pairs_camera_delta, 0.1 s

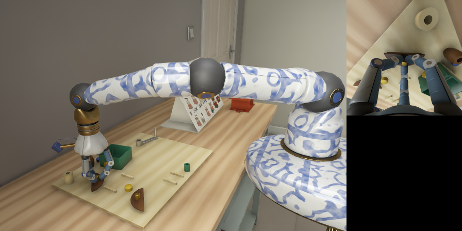R -235 184 772, 2 94 35, 21 -35 91, 9, tips 0 -11 145, 9 6 145, -14 8 145. Base. Camera 475, -2 -94 -35

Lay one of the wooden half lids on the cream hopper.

position x=+0 y=-3 z=-1 grip=-9 thumb thumb_x=+0 thumb_y=+7 thumb_z=-3 index index_x=-8 index_y=-6 index_z=-5 middle middle_x=+8 middle_y=-5 middle_z=-4
